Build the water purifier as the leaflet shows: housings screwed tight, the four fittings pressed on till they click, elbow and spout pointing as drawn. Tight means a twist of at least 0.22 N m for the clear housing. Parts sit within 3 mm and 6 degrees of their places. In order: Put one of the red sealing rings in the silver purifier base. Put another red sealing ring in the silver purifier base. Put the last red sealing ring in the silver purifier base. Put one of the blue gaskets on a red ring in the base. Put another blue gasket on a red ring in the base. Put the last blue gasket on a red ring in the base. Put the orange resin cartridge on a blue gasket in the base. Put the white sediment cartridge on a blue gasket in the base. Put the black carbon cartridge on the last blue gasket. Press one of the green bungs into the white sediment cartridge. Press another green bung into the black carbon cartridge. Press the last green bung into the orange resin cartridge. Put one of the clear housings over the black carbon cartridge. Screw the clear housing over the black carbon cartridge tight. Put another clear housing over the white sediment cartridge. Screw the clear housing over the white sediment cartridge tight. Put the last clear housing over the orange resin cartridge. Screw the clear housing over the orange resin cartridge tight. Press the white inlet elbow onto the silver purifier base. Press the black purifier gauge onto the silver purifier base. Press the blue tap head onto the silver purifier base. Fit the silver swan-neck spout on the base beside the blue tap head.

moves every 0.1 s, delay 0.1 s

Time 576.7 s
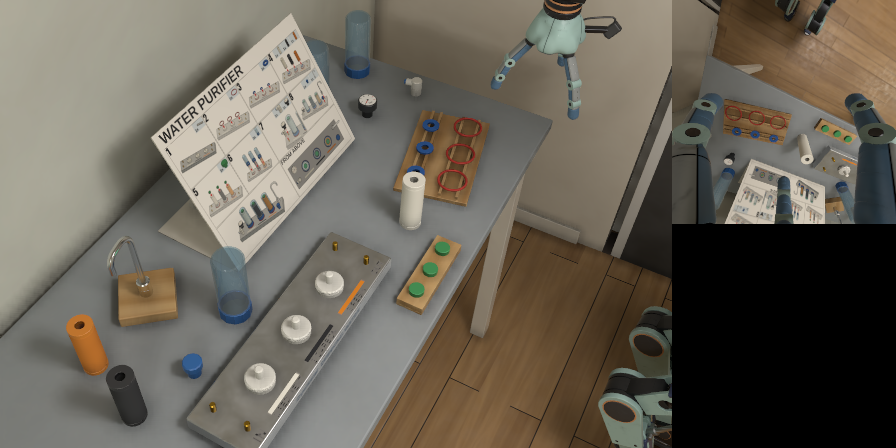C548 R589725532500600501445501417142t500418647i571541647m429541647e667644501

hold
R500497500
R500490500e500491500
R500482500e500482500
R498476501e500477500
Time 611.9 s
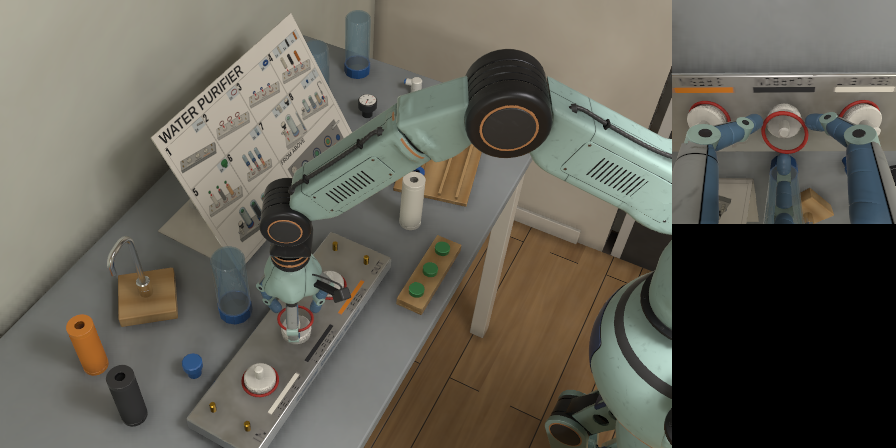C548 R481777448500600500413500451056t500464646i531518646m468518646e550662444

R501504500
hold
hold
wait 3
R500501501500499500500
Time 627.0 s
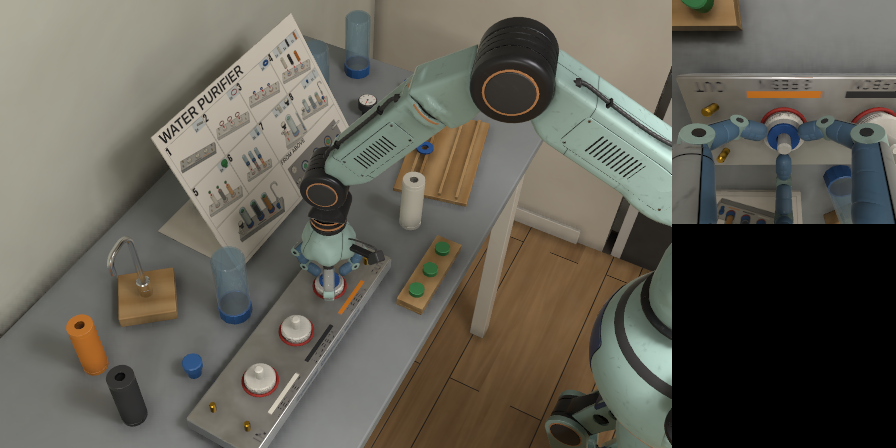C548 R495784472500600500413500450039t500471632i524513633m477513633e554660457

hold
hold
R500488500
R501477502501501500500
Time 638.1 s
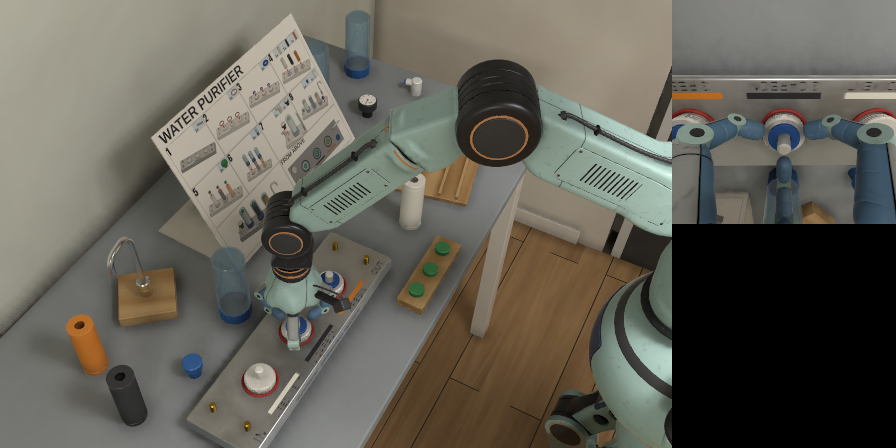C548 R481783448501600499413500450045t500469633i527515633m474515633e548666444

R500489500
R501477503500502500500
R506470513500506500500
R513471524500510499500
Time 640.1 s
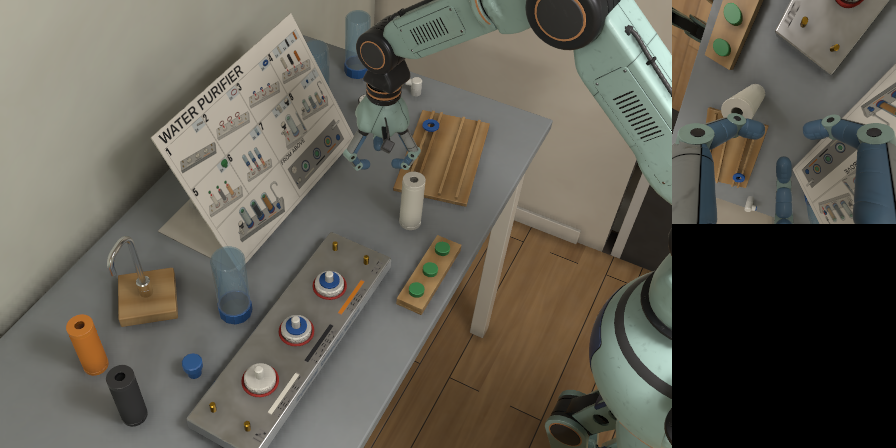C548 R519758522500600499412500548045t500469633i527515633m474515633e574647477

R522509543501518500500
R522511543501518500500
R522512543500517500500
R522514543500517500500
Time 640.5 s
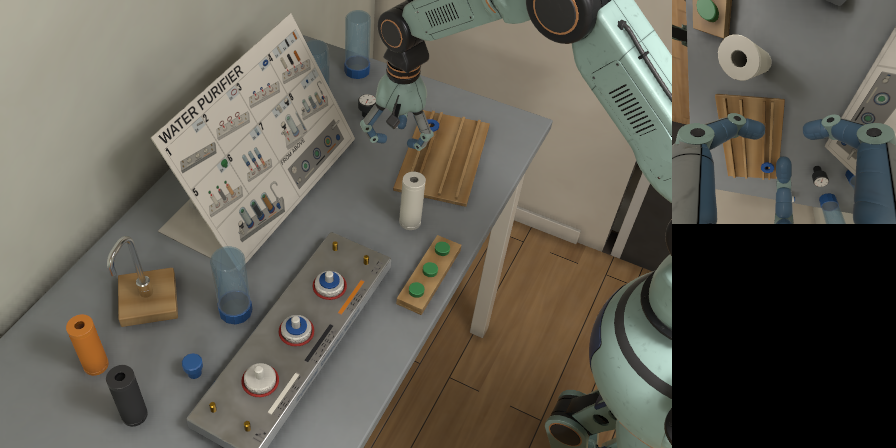C548 R529762541500600499429500570045t500469633i527515633m474515633e577652487

R522516543501517500500
R523516543501517500500
R523516544501517500500
R523518544501516500500
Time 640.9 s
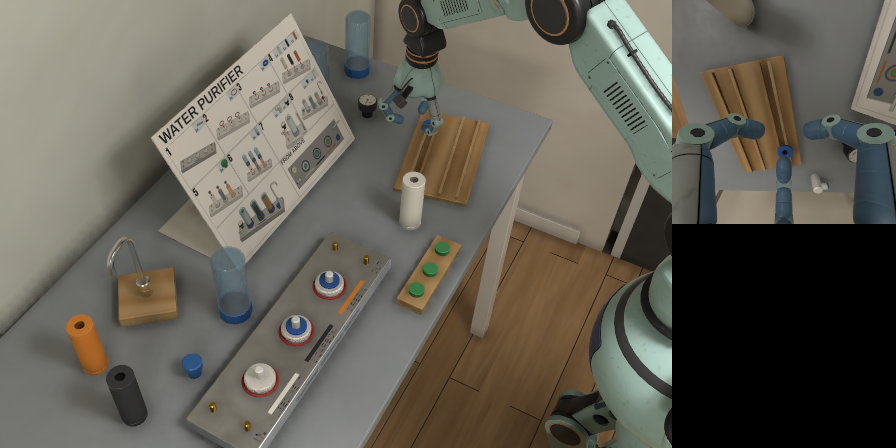C548 R539769560500600499450501586045t500469633i527515633m474515633e580661498

R522521542501515500500
R520523539501513500500
R514524528501510500500
R509523517501508500500
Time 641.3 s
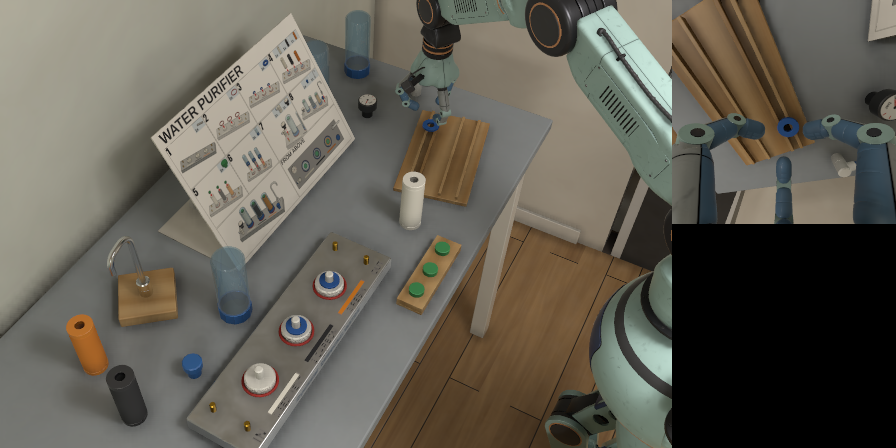C548 R548778578500600499469501595045t500469633i527515633m474515633e584675510

R504513507
R501504501
hold
R499500500
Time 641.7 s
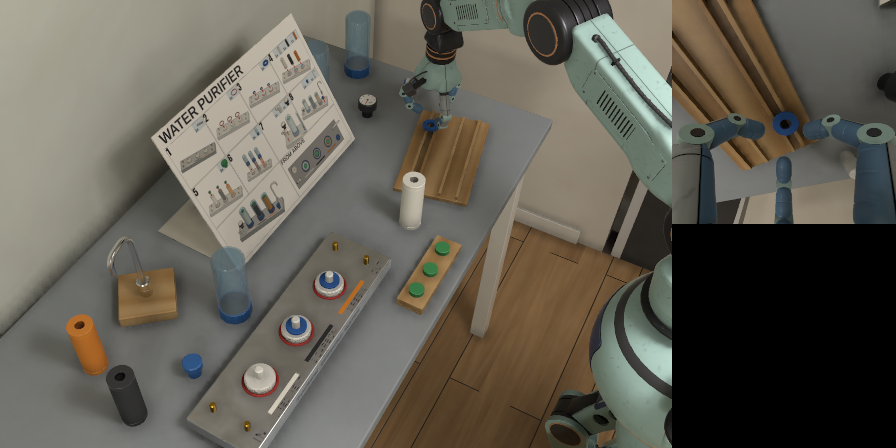C548 R549783581500600500474500597045t500469633i527515633m474515633e585681513

hold
hold
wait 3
R500505500
R500511500
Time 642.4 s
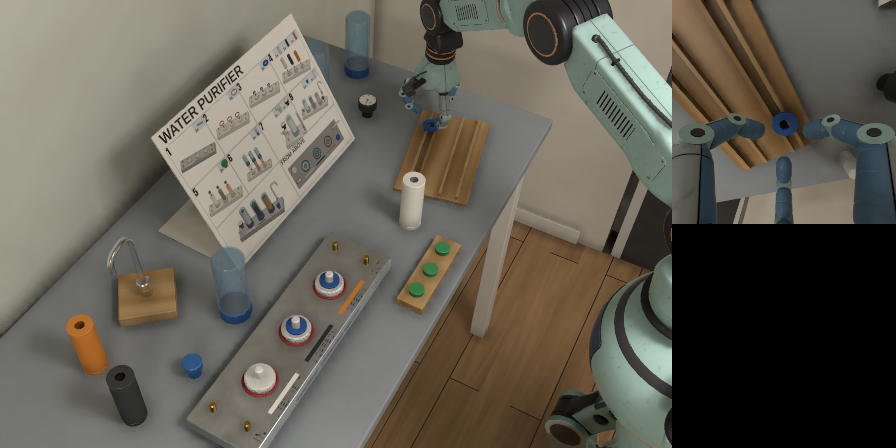C548 R549783581500600500474500597045t500469633i527515633m474515633e585681513

R500513500
R499512500500501499500
R499512500
R499512500
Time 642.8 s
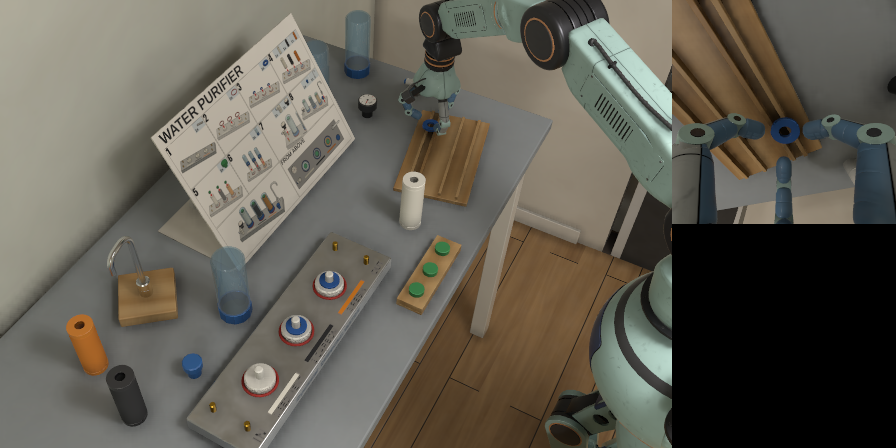C548 R549788581500600500475500597045t500469633i527515633m474515633e584685514

R500507500
R500502500
hold
hold
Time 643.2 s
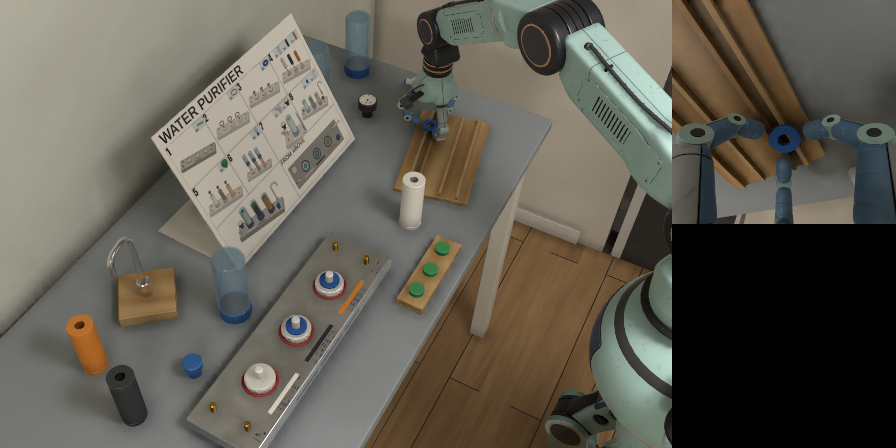C548 R549791581500600500475500597045t500469633i527515633m474515633e584687514

Rt500511500i490494500m510494500
hold
Rt500505500i495497500m505497500
Rt500501498i498499498m502499498
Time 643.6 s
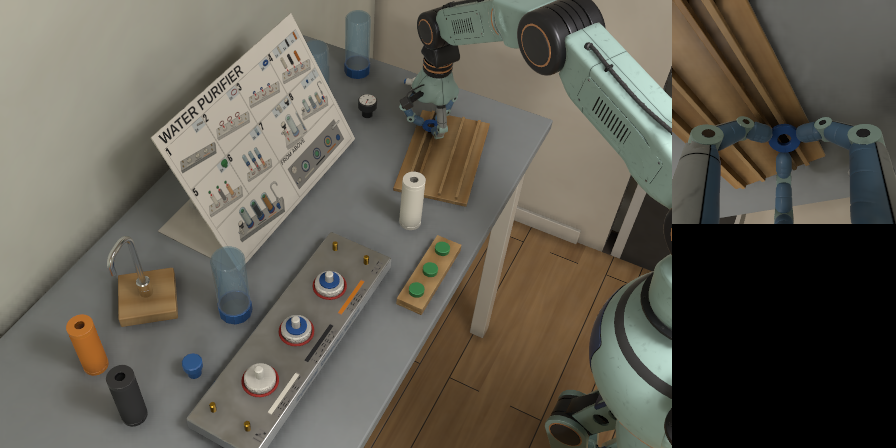C548 R549791581500600500475500597029t500478633i520511633m480511633e584687514

Rt500501498i498499497m502499497
Rt500503499i497498498m503499498
Rt500502499i498499499m502499499
hold
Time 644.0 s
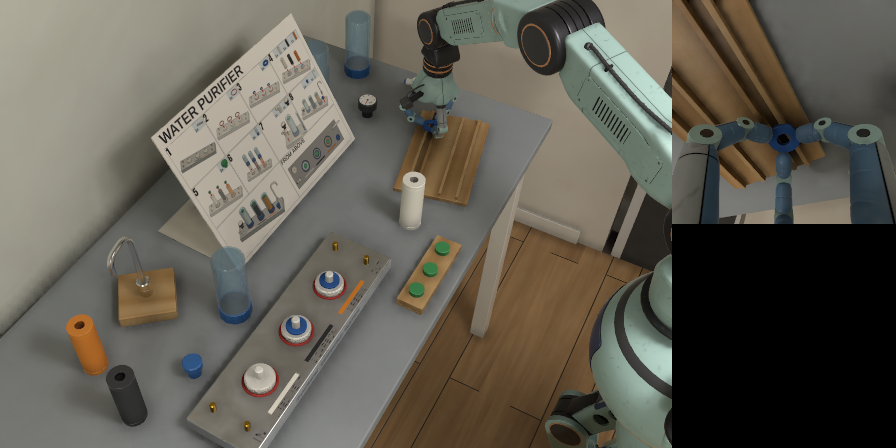C548 R549791581500600500475500597029t500478632i520511632m481511632e584687514

hold
R498487497500498500500
R495474491500495500500
R488470478500492500500
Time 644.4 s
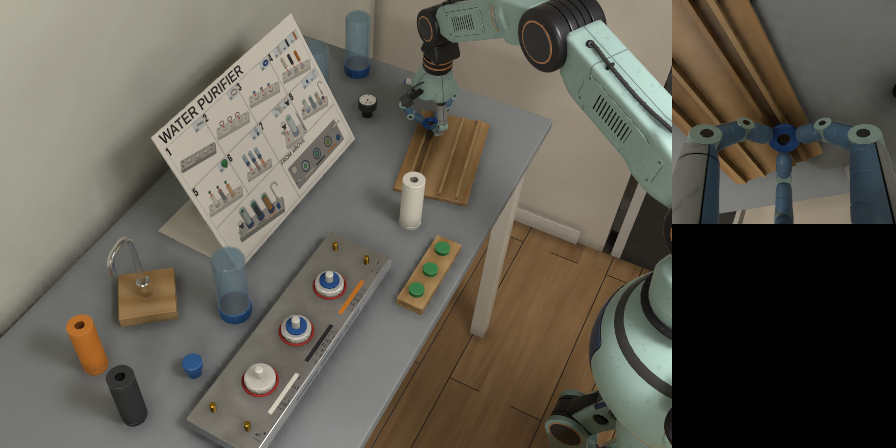C548 R548787580500600500473500596029t500478632i520511632m481511632e584685513

R482473466499490500500
R478476459499488500500t500502499
R476480456500487500500
R476483455500486500500
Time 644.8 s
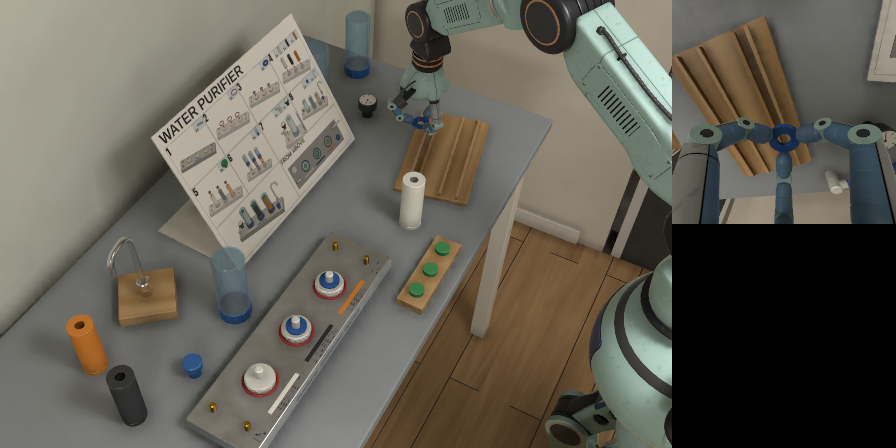C548 R540776565500600500458500591029t500478632i520512632m481511632e581670505

R476483455499485500500
R476483455499485499500i497498498
R476483455499485499500
R476484455499485500500
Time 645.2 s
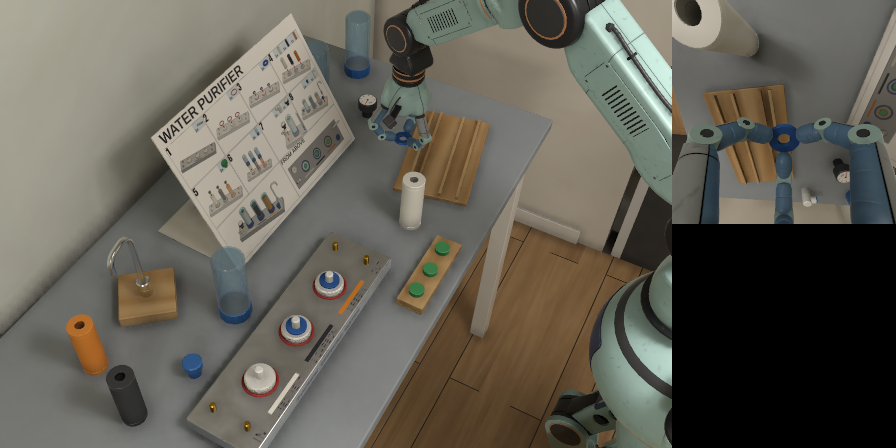C548 R530769545500600501438500579029t500478632i520511632m481511632e577658493

R476485455499484500500
R476487455499484500500
R476488454499483500500i498498499
R476489454499483500500m501500500
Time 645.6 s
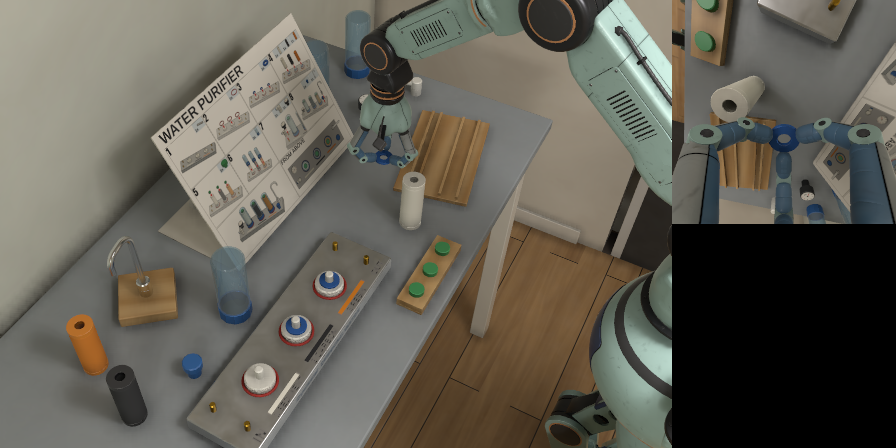C548 R519762525500600500421500561028t500478632i520511632m481511632e573651481

R475491453499483500500
R475493453499483500500
R475495453500483500500
R475497453500483500500
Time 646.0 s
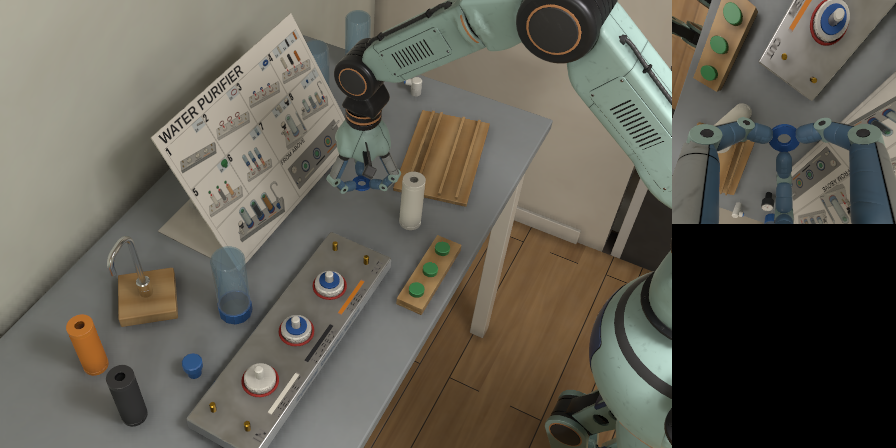C548 R509759504501600500408501539029t500478632i520511632m481511632e570647471

R475498452499483500500
R475500453499483501500
R475502453499483501500
R476504453499484500500
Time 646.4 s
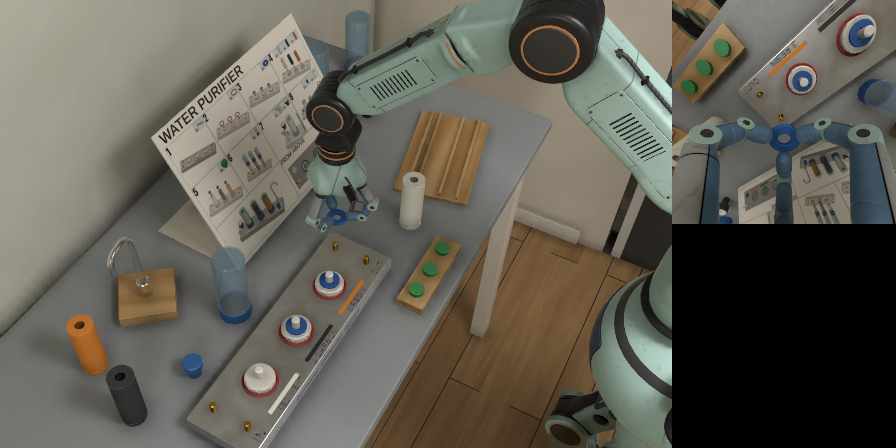C548 R497758483500600500401500514029t500478632i520511632m481511632e565647461

R475506453500484500500
R475508453500484500500
R476509453499484500500
R476509453499485501500
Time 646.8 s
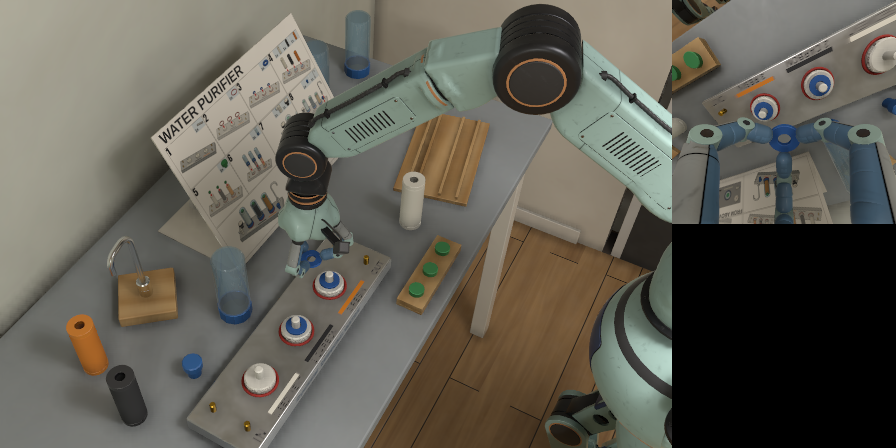C548 R487761462501600500401501489029t500478632i520511632m481511632e559651452

R476509454499485501500
R476510454500486501500
R476511454500487501500
R476513454499487500500
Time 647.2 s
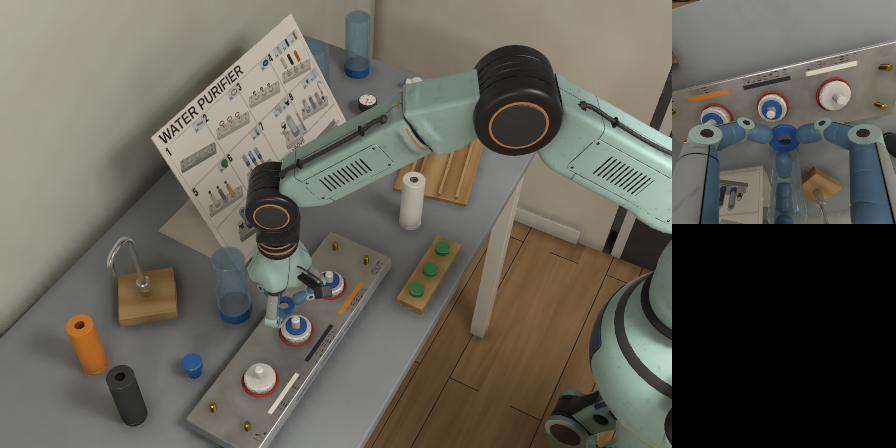C548 R476765442500600500406501467029t500478632i520511632m481511632e552659442

R477516457499488500500
R484520469500491501500
R491520481500493501500
R496513491
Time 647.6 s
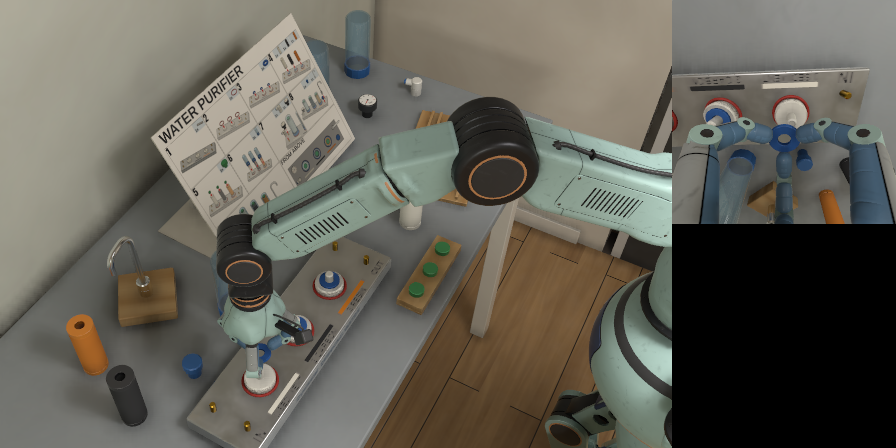C548 R468773426501600500412501452029t500478632i520511632m481511632e545671433

hold
hold
hold
hold
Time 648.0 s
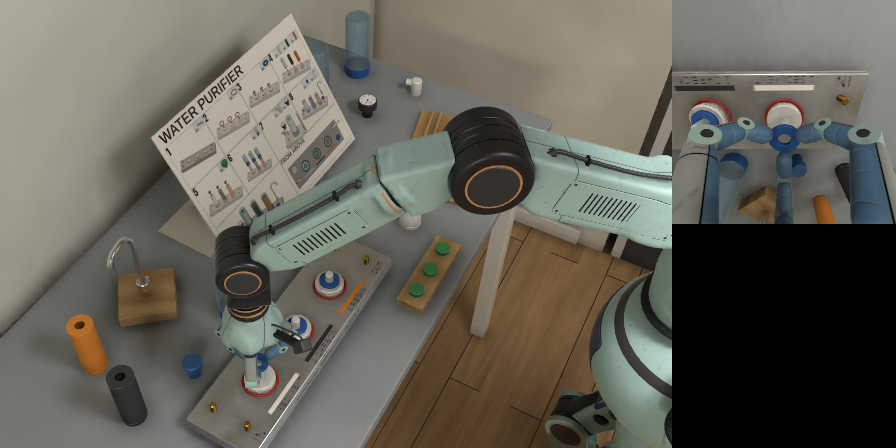C548 R467775424500600500413500451029t500478632i520511632m481511632e544674431

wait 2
R500504500
R501508499500499500500
R501507499
R500505500
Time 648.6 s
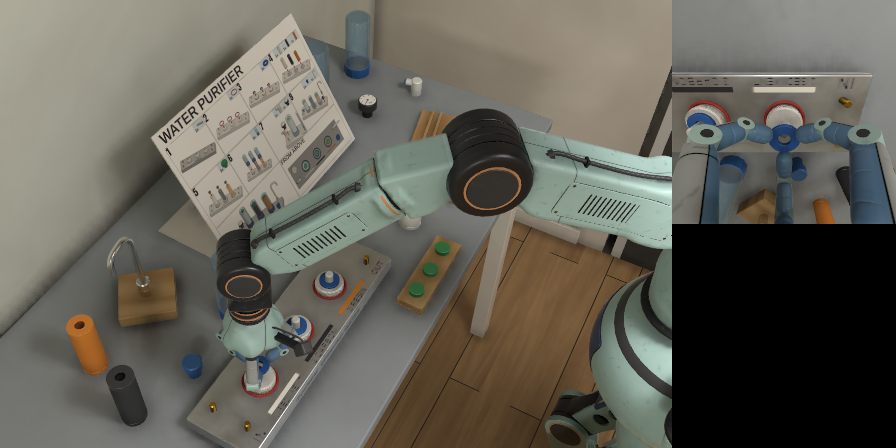C548 R467777424500600500413500450029t500478632i520511632m481511632e543675431

R500505500
R500507500
R500508500
R500509500
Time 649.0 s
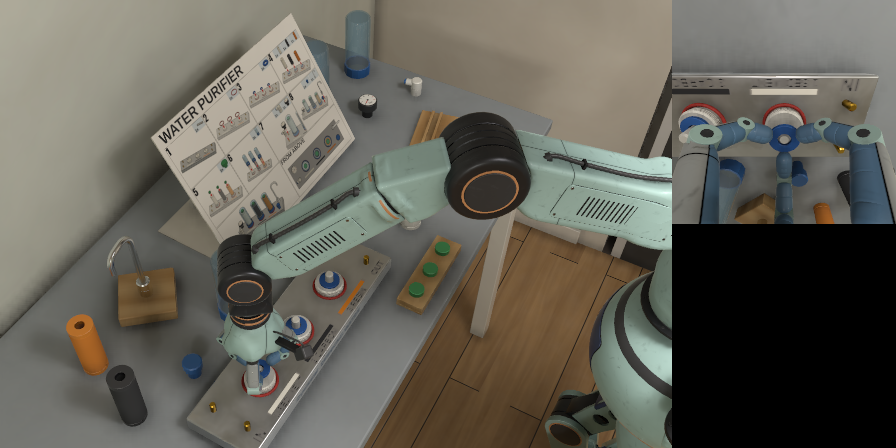C548 R467780424500600500413500450029t500478632i520511632m481511632e543676431

R500509500
R500508500
hold
R500501500
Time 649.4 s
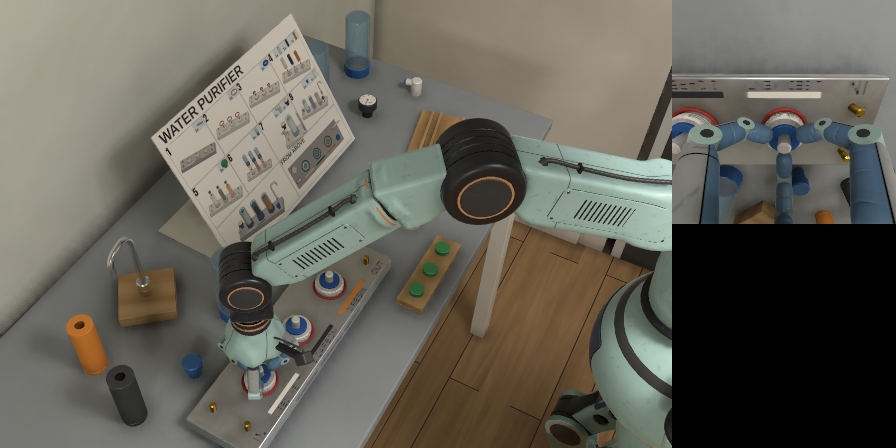C548 R467783424500600500413500450029t500478632i520512632m481511632e542678431

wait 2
Rt500501500i499499500
Rt500500499i500499500m501500500
Rt500498500i502501500m498501500
Rt500495500i504502500m496502500
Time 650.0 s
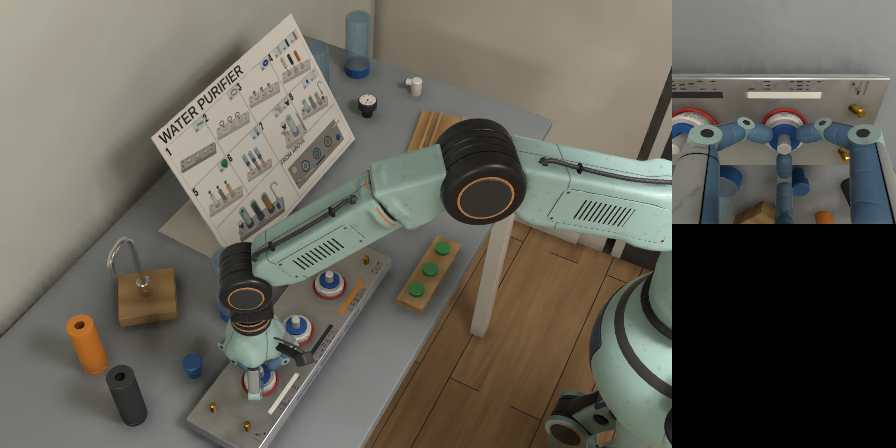C548 R467783424500600500413500450029t500478632i520512632m481511632e542678431

Rt500492501i506504500m493504500
Ri505503500
Rm496502500
hold
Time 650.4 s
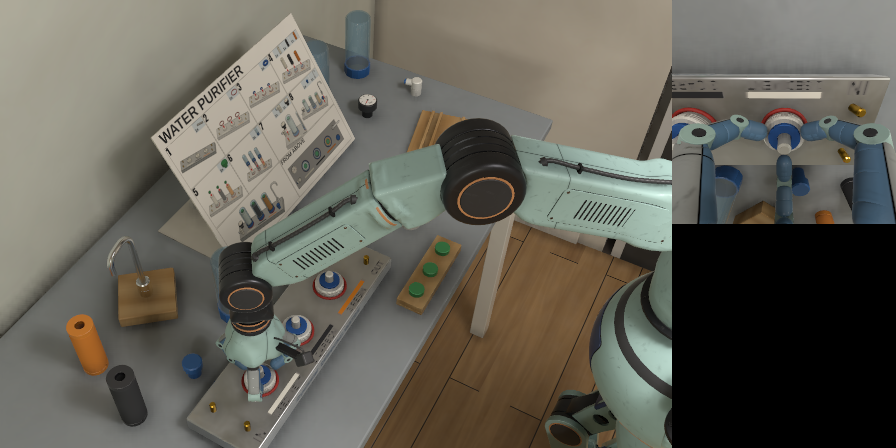C548 R467783424500600500413500450042t500471632i525515632m475515632e542678431

hold
hold
R500492500
R500484500
R500482500
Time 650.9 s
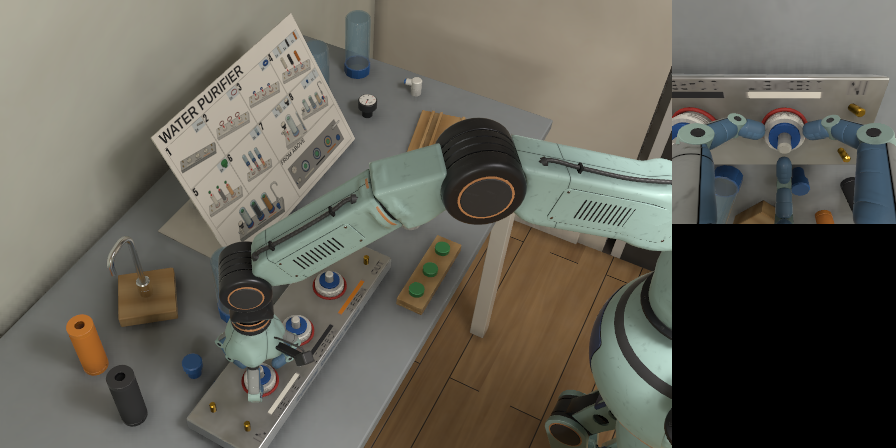C548 R467782424500600500413500450045t500469633i526515632m474515632e542678431

R500485500
R500491500
hold
R500500500
